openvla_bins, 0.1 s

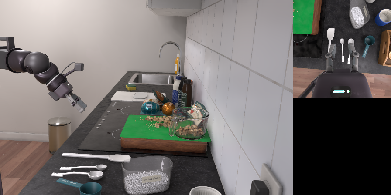R -211 32 909, 67 71 20, 3 25 -97, 32. Camera 1401, 3 -97 -25

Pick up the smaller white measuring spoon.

128 136 130 128 128 128 116
